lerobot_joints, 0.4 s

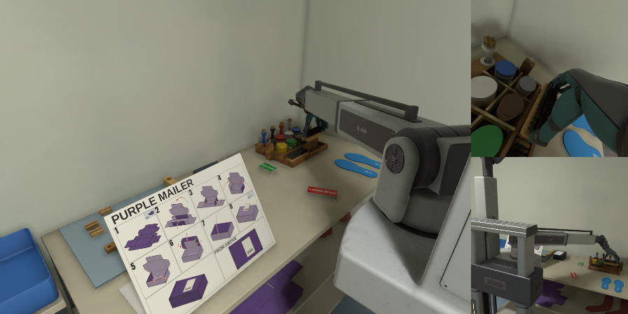R joints 37 82 285 -34 -61 65, 663 -589 108, 3 -1 -100, -2 -100 1, 93, tips 15 -15 120, 21 107 118, 5 106 122, -12 101 120, -28 99 100. Torso joints 706. Base. Camera -61 605 675, 65 -61 -46, -69 -72 -2
{"j1.pos": 37.4, "j2.pos": 82.5, "j3.pos": 285.4, "j4.pos": -33.9, "j5.pos": -61.2, "j6.pos": 65.4, "grip.pos": 100, "thumb_x.pos": 15.3, "thumb_y.pos": -15.0, "thumb_z.pos": 119.5, "index_x.pos": 21.3, "index_y.pos": 107.0, "index_z.pos": 117.6, "middle_x.pos": 4.6, "middle_y.pos": 106.0, "middle_z.pos": 121.9, "ring_x.pos": -12.1, "ring_y.pos": 101.1, "ring_z.pos": 119.8, "little_x.pos": -28.2, "little_y.pos": 98.6, "little_z.pos": 100.1, "t1.pos": 706.4, "forward.pos": 0.0, "left.pos": 0.0, "turn_left.pos": 0.0}

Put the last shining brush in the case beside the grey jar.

{"j1.pos": 38.7, "j2.pos": 80.7, "j3.pos": 289.9, "j4.pos": -34.3, "j5.pos": -58.6, "j6.pos": 65.9, "grip.pos": 98, "thumb_x.pos": 14.4, "thumb_y.pos": -6.8, "thumb_z.pos": 120.6, "index_x.pos": 20.7, "index_y.pos": 93.4, "index_z.pos": 121.5, "middle_x.pos": 4.7, "middle_y.pos": 102.0, "middle_z.pos": 122.5, "ring_x.pos": -12.2, "ring_y.pos": 101.2, "ring_z.pos": 119.8, "little_x.pos": -28.1, "little_y.pos": 98.6, "little_z.pos": 100.1, "t1.pos": 706.5, "forward.pos": 0.1, "left.pos": -0.2, "turn_left.pos": 0.0}
